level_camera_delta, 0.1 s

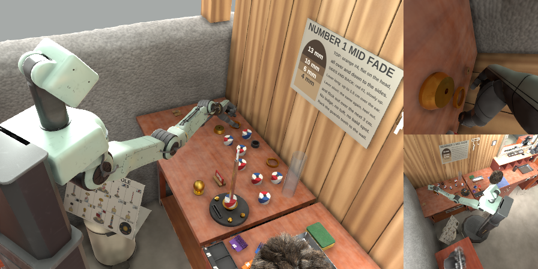R 223 1038 1377, 77 64 3, -4 0 100, 46, tips 20 11 149, 19 101 150, 8 52 89, -14 48 79. Base. Camera 1836, 3 64 77, 100 -5 0

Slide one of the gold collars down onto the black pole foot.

R501517500500500500499t500500500i500500500m500500500r500500500 B500500500
